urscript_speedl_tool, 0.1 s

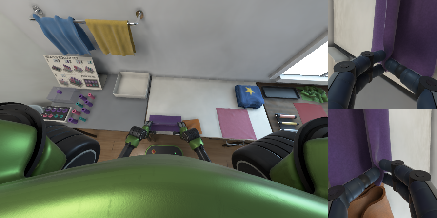R 126 861 247, -17 63 76, 4 -76 64, 0, tips 0 -12 144, 12 4 147, -12 4 146. L -108 861 256, 24 63 74, -2 76 -65, 0, tips 0 12 144, 12 -3 147, -12 -3 146. Base. Head 3 66. Camera 1701, 0 91 41, 100 0 0

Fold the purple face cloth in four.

speedl(in_tool([0.012, -0.053, -0.014, -0.12, 0.03, -0.13]), a=5) # right
rq_move(255) # right
set_thumb([0.000, 0.000, 0.000]) # right
set_index([0.000, 0.000, 0.000]) # right
set_middle([0.000, 0.000, 0.000]) # right
speedl(in_tool([0.002, 0.058, -0.009, 0.14, -0.02, 0.05]), a=5) # left
rq_move(255) # left
set_thumb([0.000, 0.000, 0.000]) # left
set_index([0.000, 0.000, 0.000]) # left
set_middle([0.000, 0.000, 0.000]) # left
set_base([0.000, 0.000, 0.00])
set_head([0.00, 0.00])
